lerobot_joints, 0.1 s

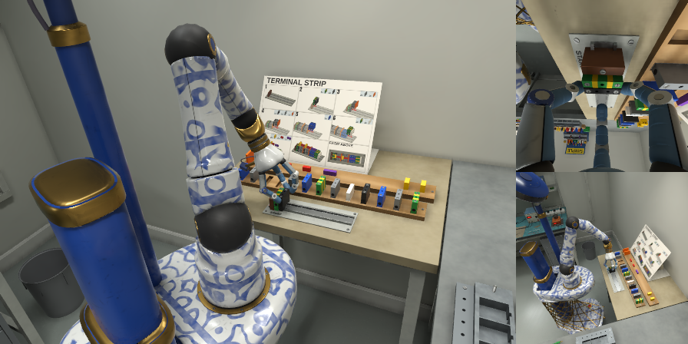R joints -64 24 -26 121 -21 50 63, 383 141 63, 15 -45 -88, 97 -10 21, 44, tips 0 -36 147, 30 20 146, -16 9 142. Torso joints 480. Base. Camera -259 -495 675, 56 65 -51, 72 -68 -9
{"j1.pos": -64.4, "j2.pos": 23.7, "j3.pos": -26.5, "j4.pos": 121.2, "j5.pos": -21.0, "j6.pos": 49.9, "j7.pos": 62.8, "grip.pos": 31, "thumb_x.pos": 0.0, "thumb_y.pos": -36.2, "thumb_z.pos": 146.5, "index_x.pos": 29.8, "index_y.pos": 20.4, "index_z.pos": 146.5, "middle_x.pos": -15.6, "middle_y.pos": 8.9, "middle_z.pos": 141.8, "t1.pos": 480.1, "forward.pos": 0.0, "left.pos": 0.0, "turn_left.pos": 0.0}

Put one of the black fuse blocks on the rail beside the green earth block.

{"j1.pos": -64.4, "j2.pos": 23.6, "j3.pos": -26.5, "j4.pos": 121.1, "j5.pos": -21.0, "j6.pos": 50.0, "j7.pos": 62.7, "grip.pos": 34, "thumb_x.pos": 0.0, "thumb_y.pos": -38.5, "thumb_z.pos": 146.6, "index_x.pos": 32.2, "index_y.pos": 20.6, "index_z.pos": 146.5, "middle_x.pos": -17.6, "middle_y.pos": 9.9, "middle_z.pos": 141.8, "t1.pos": 480.1, "forward.pos": 0.2, "left.pos": 0.0, "turn_left.pos": 0.0}
